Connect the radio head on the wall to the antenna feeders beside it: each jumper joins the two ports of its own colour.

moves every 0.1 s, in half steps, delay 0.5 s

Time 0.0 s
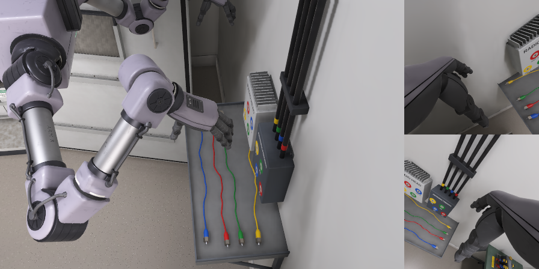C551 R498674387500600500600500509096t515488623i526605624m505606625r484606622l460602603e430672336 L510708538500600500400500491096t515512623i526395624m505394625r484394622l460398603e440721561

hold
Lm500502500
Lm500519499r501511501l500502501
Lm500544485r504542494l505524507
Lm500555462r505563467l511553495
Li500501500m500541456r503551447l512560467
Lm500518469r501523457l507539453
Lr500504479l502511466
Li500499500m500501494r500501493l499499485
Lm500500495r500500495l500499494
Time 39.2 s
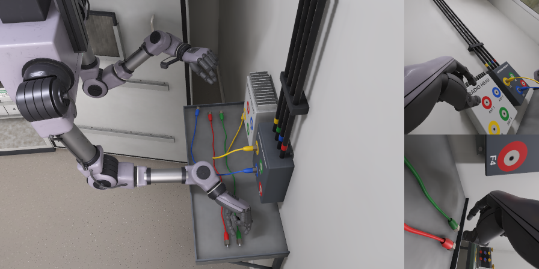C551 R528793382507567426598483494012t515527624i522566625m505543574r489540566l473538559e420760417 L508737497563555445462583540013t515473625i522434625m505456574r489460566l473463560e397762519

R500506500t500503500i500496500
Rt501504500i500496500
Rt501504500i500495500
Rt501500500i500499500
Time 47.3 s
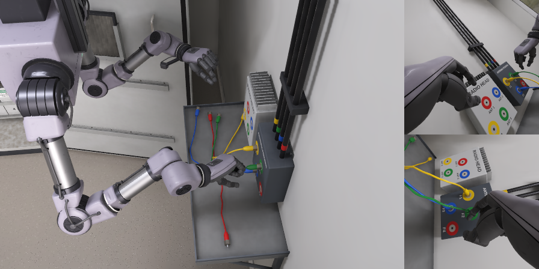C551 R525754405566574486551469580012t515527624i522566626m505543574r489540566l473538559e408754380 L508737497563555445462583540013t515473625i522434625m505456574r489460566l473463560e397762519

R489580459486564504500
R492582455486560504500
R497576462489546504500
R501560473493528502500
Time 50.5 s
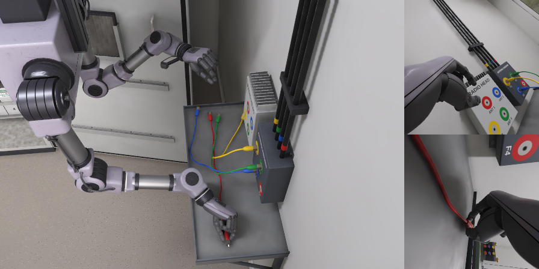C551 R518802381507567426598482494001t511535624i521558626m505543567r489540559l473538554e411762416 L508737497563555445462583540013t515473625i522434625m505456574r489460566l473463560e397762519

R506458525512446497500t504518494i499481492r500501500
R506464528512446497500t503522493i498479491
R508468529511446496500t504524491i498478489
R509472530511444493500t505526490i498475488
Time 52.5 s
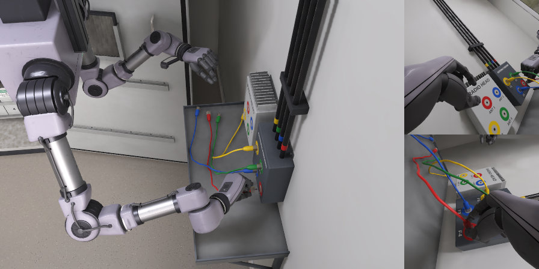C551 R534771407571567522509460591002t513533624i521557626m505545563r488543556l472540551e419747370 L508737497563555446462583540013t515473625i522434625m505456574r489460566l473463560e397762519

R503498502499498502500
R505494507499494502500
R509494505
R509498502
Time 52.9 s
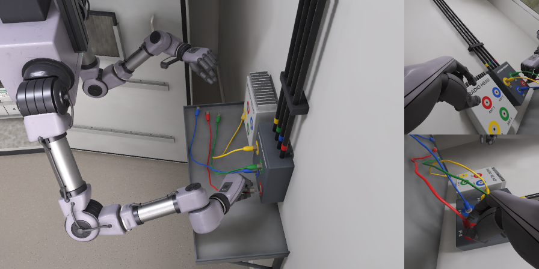C551 R534772407571567522509460591004t516532625i521557626m505545563r488543556l472540551e419747370 L508737497563555445462583540013t515473625i522434625m505456574r489460566l473463560e397762519

R510502500
R512500501
R514498501
R514498501
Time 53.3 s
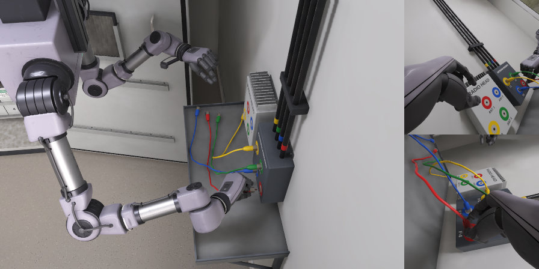C551 R534771408570567523508461592004t515532625i521557626m505545563r488543556l472540551e420747371 L508737497563555446462583540013t515473625i522434625m505456574r489460566l473463560e397762519

R510498500t501515496i499487495
Rt501517495i499485494
Rt501520494i499482493
Rt501522492i498480491
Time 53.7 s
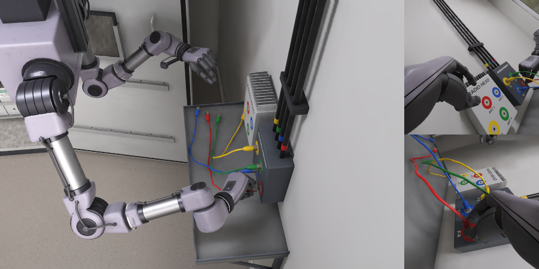C551 R537771408570567523507461592004t515532625i521557626m505545563r488543556l472540551e423747372 L508737497563555446462583540013t515473625i522434625m505456574r489460566l473463560e397762519

R510498500t502527489i498475488
R513496500t504530488i498473486
R517494501
R522494502
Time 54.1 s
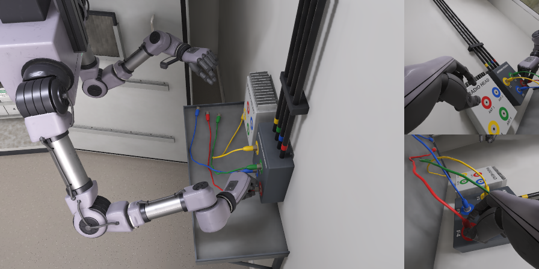C551 R538771409570568523507461592004t516532625i521557626m505545563r488543556l472540551e424747373 L508737497563555445462583540013t515473625i522434625m505456574r489460566l473463560e397762519

R524494501t504529488
R527492501
R530492501
R527492501
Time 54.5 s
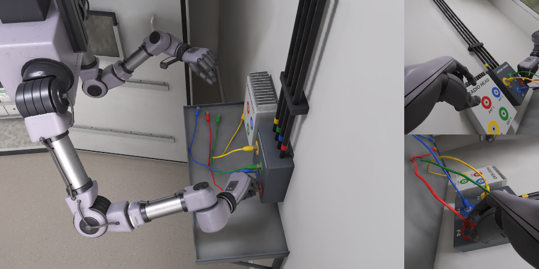C551 R538771408570568523507461592002t514533624i521557626m505545563r488543556l472540551e424747373 L507737497563555445462583540013t515473625i522434625m505456574r489460566l473463560e397762519

hold
hold
hold
hold
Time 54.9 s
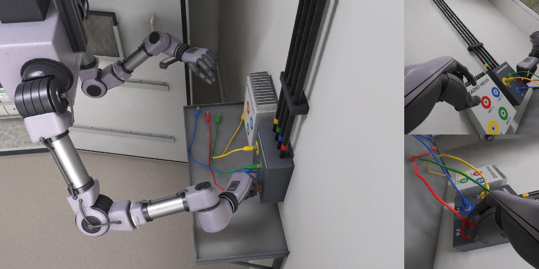C551 R539771408569568523508461592002t514533624i521556626m505545563r488543556l472540551e426747374 L507737497563555445462583540013t515473625i522434625m505456574r489460566l473463560e397762519

R507496501
R494500501500500497500t503528489
R493502499t504527489i498474487
R496500499500500500500
R497500500
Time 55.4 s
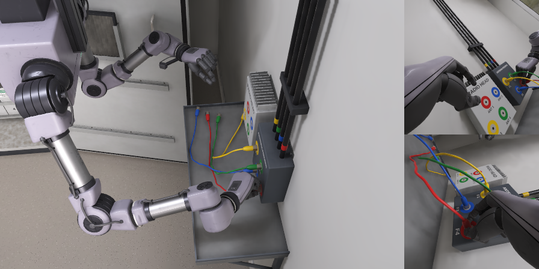C551 R540771408569569523508461592002t515533624i521556626m505545563r488543556l472540551e427747375 L507737497563555445462583540013t515473625i522434625m505456574r489460566l473463560e397762519

Rt506526490i498475488
Rt504520493i498481491
Rt501507498i499493497
R500500500t500499500i500500499
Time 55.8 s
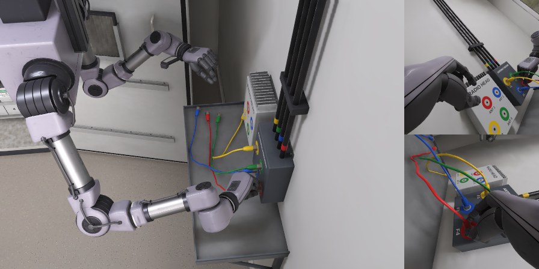C551 R539771408570568523507461592002t513533624i521556626m505545563r488543556l472540551e425747374 L508737497563555446462583540013t515473625i522434625m505456574r489460566l473463560e397762519

Ri500501500
Rt500499500
Ri500501500
Rt500498500i500502500
Rt501494500i501507500m500499503r500499503l500499502
Rt502494500i501507500m500499507r500499505l500499504
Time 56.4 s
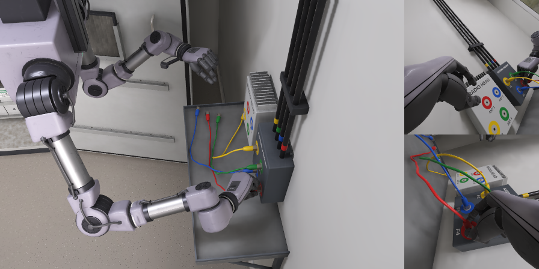C551 R539771408570568523507461592004t513532624i521558626m505545563r488543556l472540551e425747374 L508737497563555445462583540013t515473625i522434625m505456574r489460566l473463560e397762519

Rt502497500m500498507r500499505l500499504
Rt501501500m500500506r500499505l500499505
R496498499m500500505r500499505l500499504 L499500504502498501500
R478486493r500499504l500499504 L495496522508492506500
R457470484502502501500 L493494545516482512500
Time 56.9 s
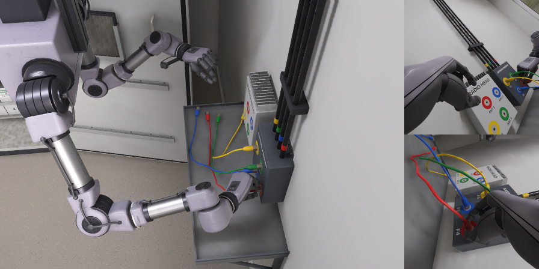C551 R539771408570568523507461592011t513527625i522563626m505544564r488542557l472539552e425747374 L508737497563555445462583540013t515473625i522434625m505456574r489460566l473463560e397762519

R432456470508512509500 L501500572524470521500
R420448462514524518500 L513508594528460529500
R431448471517530521500m500500501 L515512604528452532500
R455454493520530520500 L510512600525452533500
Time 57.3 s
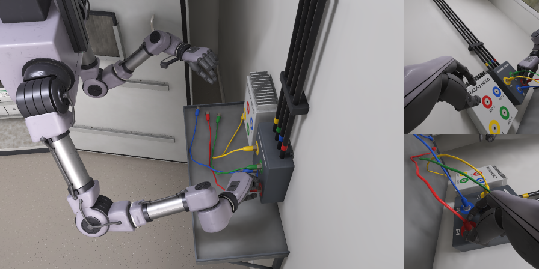C551 R538771408570568523507461592013t515527625i522567626m505543572r489541564l473538558e425747373 L508737498563556447461583541013t515473625i522434625m505456574r489460566l473463560e397762519

R485462526521530519500r500500501 L502506581519460528500
R508464557519532518500 L497502559512470520500
R515462581521538519500 L495502532507482511500
R515458588522542520500 L499500512
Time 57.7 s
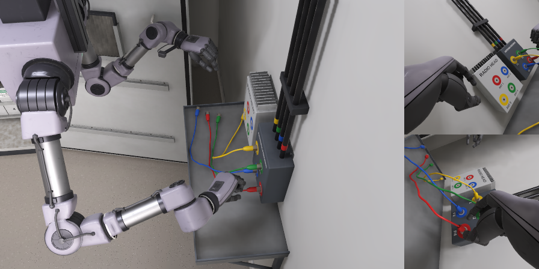C551 R524761401566573519522457588013t515527625i522567626m505543574r489540565l473538559e411738357 L509738515562574472438567542013t515473625i522434625m505456574r489460566l473463560e400762521

R503454589522542520500
R490454587519538518500
R479458575514530514500
R475462557508518509500
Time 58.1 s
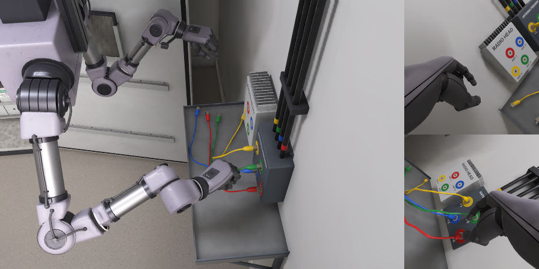C551 R521754408559579516547451573013t515527625i522567626m505543574r489540566l473538559e405740359 L508740531552585496419550530013t515473625i522434625m505456574r489460566l473463560e406761520

R482472532502506504500
R493486512500502503500
hold
hold
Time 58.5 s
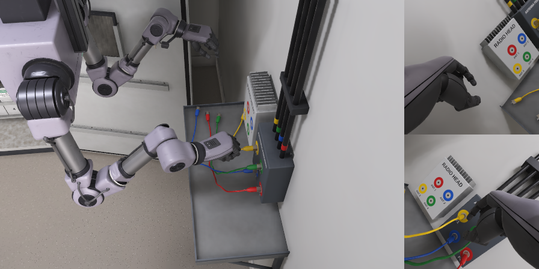C551 R520744427552585513571449548013t515527625i522567626m505543574r489540566l473538559e412760403 L508739532551586497418550529013t515473625i522434625m505456574r489460566l473463560e407760518

hold
B500497500
B500489500
B500477500
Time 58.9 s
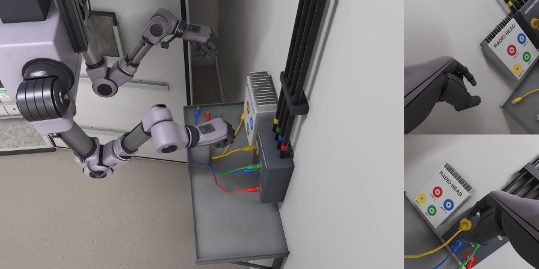C551 R517740433550586512576450543013t515527625i522567626m505543574r489540566l473538559e415760428 L508739532551586497418550529013t515473625i522434625m505456574r489460566l473463560e407760518

B501465500
B501454499
B501445499
B501439499
B501436500
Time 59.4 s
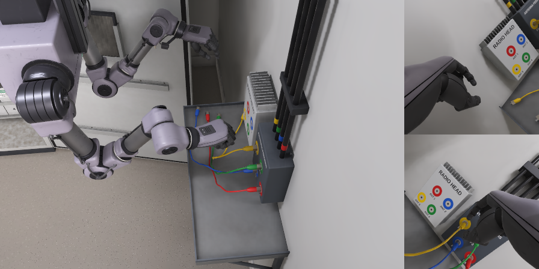C551 R517740430549586512576450543013t515527625i522567626m505543574r489540566l473538559e415760426 L508739530551586497418550529013t515473625i522434625m505456574r489460566l473463560e407760517

B501434500
B501434499
B501438499
B501442499
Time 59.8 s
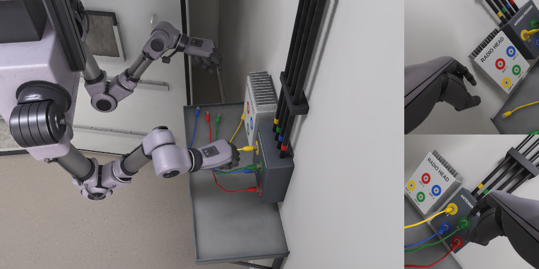C551 R520740409550586512576450543013t515527625i522567626m505543574r489540566l473538559e417760408 L511739508551586497418550529013t515473625i522434625m505456574r489460566l473463560e409760499

B501451500
R499500504 B501461500
B500473500
B500484499
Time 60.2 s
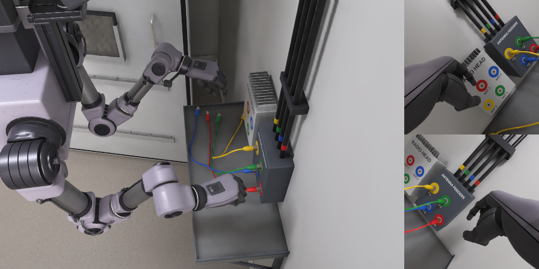C551 R522740381550586512576450542013t515527625i522567626m505543574r489540566l473538559e420760380 L514740480551586497418550529013t515473625i522434625m505456574r489460566l473463560e412760471

hold
hold
L500500503
hold
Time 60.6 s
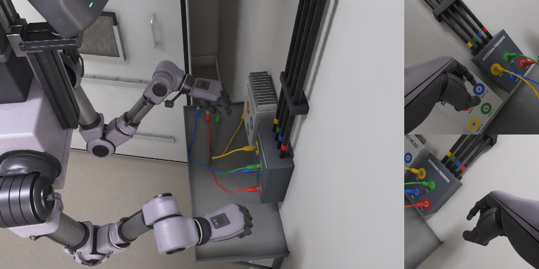C551 R524740361550586512576450543013t515527625i522567626m505543574r489540566l473538559e422760358 L516740460551586497418550529013t515473625i522434625m505456574r489460566l473463560e414760449

hold
hold
hold
R493502522507488495500 L492518519502498501500
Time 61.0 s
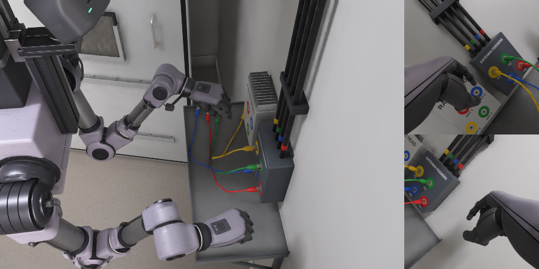C551 R524740359550586512576450542013t515527625i522567626m505543574r489540566l473538559e422760354 L516739458551586497418550529013t515473625i522434625m505456574r489460566l473463560e415760445

R484502549513476490500 L482538542506494502500
R478502577522464485500 L470560568516486505500
R481494595527456478500 L464572581527478508500
R490488599531454471500 L463580586535472510500
R496486596532458469500 L463582588541466512500
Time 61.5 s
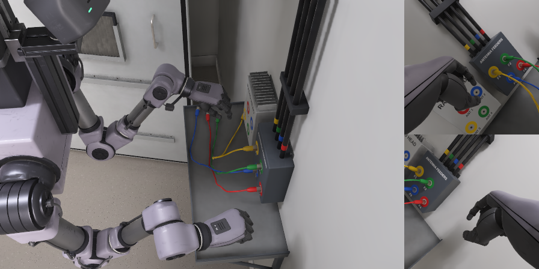C551 R524740359550586512576450542013t515527625i522567626m505543574r489540566l473538559e422760355 L516740458551586497418550529013t515473625i522434625m505456574r489460566l473463560e415760445

R489494578530466475500 L463582593546464513500
R481502554522476482500 L464580591547464514500
R485504529513486490500 L463580593547464514500
L464582594544466512500
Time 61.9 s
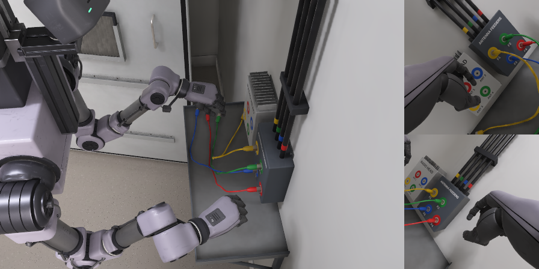C551 R521739374553577536558437551013t515527625i522567626m505543574r489540566l473538559e417761354 L511751471548587511414544527013t515473625i522434625m505456574r489460566l473463560e402762457

L467582594540470511500
L472578587534476509500
L481568566522486505500
L488556544509494502500
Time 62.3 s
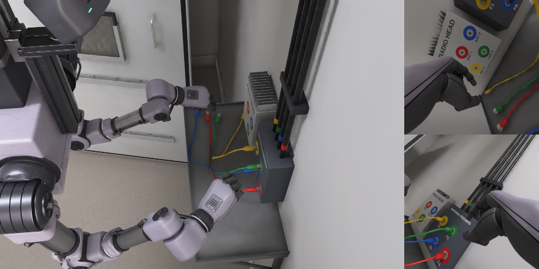C551 R519737392553558562533418548013t515527625i522567626m505543574r489540566l473538559e413761353 L502768492532582547405528515013t515473625i522434625m505456574r489460566l473463560e391762456

L494532521
hold
hold
hold
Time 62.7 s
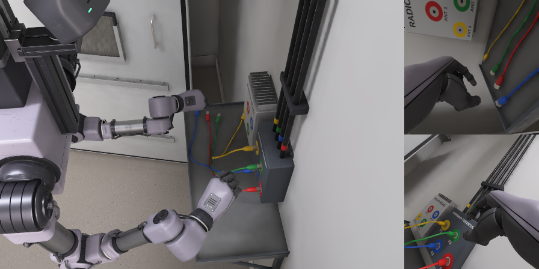C551 R518737393553555565530417547013t515527625i522567626m505543574r489540566l473538559e413762352 L494784512513567573402518501013t515473625i522434625m505456574r489460566l473463560e385760465

L500514497496504502500
L498530496492508501500
L498538499
L500536500t500496500
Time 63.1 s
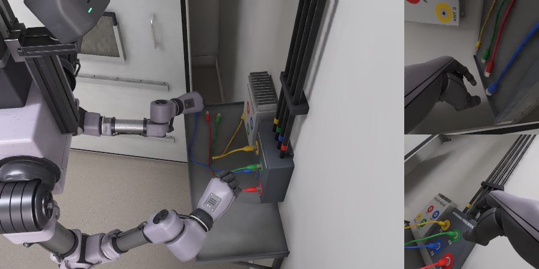C551 R518737393553555565530417547013t515527625i522567626m505543574r489540566l473538559e413762352 L492792518510564576402517499013t515473625i522434625m505456574r489460566l473463560e384759470

L501532498t500493500i500504501
L501526498
L500514500t500494500i500505500
Lt500494500i499506500
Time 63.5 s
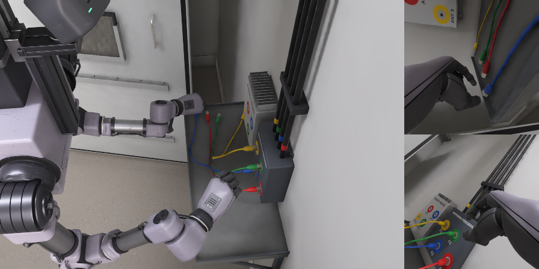C551 R518737393553555565530417547013t515527625i522567626m505543574r489540566l473538559e413762352 L493795518512566574401517501013t515473625i522434625m505456574r489460566l473463560e384759471

Li499507499
Lt501495498i499506498
Lt502486495i499514494m500500497r500500497l500500498
Lt503477490i498523489
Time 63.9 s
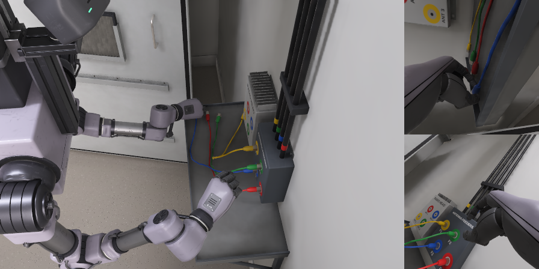C551 R518737393553555564530417547013t515527625i522567626m505543574r489540566l473538559e413762352 L493802518513567573401517502007t514468625i522436626m505456574r489460566l473463560e384759471

Lt504477490i498525488m500500497r500500497l500500497
Lt505477491i498525489m500500497r500500497
Lm500500497r500500497l500500498
Lm500500497r500500497l500500498
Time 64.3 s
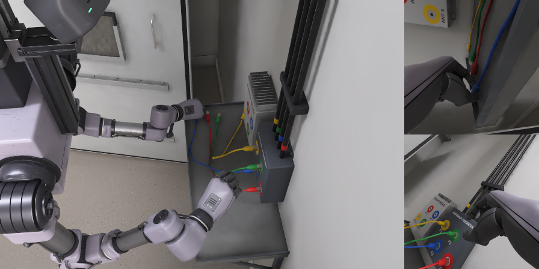C551 R518737393553555565530417547013t515527625i522567626m505543574r489540566l473538559e413762352 L493802517513567573402517502003t514465625i522439627m505456574r489460566l473463560e385759470

L497500498499502502500t507478491m500500497r500500497l500500498
L500478490499506502500
L510452477497514500500m500500497r500499497l500499498
L528430461495526496500t506484495i498518493m500500497l500499498
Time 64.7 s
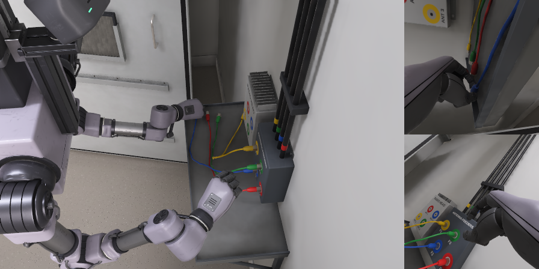C551 R518737393553555565530417547013t515527625i522567626m505543574r489540566l473538559e413762352 L493802518513567573402517502000t512463624i522440626m505456570r489460563l473463557e385759471

L542422447494538495500t506491497i499512496r500499498l500499498
L548422436491548495500t506489497i499514495m500499498r500499499l500499498
L550428430489554494500t505486495i499516494r500499499
L550432430489558494500t504483494i499518493r500498499l500499499
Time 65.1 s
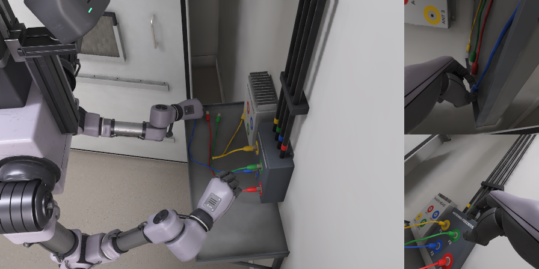C551 R518737393553555565530417547013t515527625i522567626m505543574r489540566l473538559e413762352 L493800517514567573402517504000t512463624i522440626m505456567r489460559l473463555e384759470

L549436429489560494500t503480493i498520492l500499499
L547442427489560494500t504478491i498522490
L545442426488560493500t505476490i498524489
L543442422488560493500
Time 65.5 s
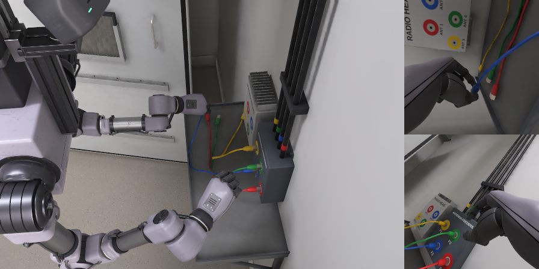C551 R518737393553555565530417547013t515527625i522567626m505543574r489540566l473538559e413762352 L501785506534570563406520528002t515464624i522439626m505456564r488459556l473461552e384759469

L542442418489558494500
L541442415489556494500
L539446418491548495500
L540458437492534497500
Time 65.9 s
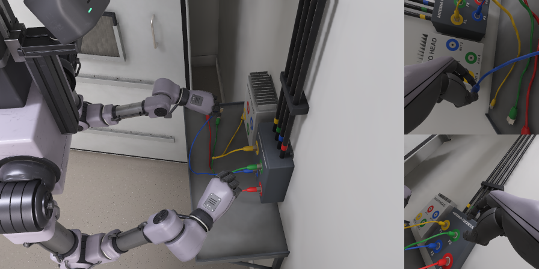C551 R518737393553555565530417547013t515527625i522567626m505543574r489540566l473538559e413762352 L512772490559571539426527562002t514464624i522440626m505455563r488457555l472460551e389759476

L541474458496520499500
L525490481
L509496495t506483494i499518493l500499500
L500500500499500502500t506490497i499512496m500500499
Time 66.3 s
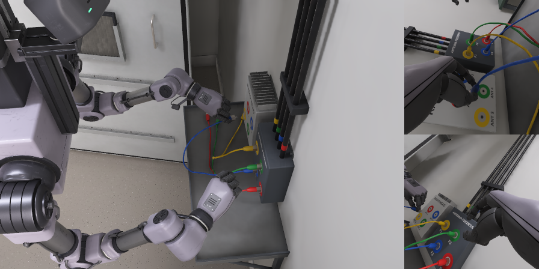C551 R518737393553555564530417547013t515527625i522567626m505543574r489540566l473538559e413762352 L522759471572569506458536584001t513464624i522440626m505455563r488457555l472460551e402757485

hold
Lt504489497
hold
Lt502487496i499513495
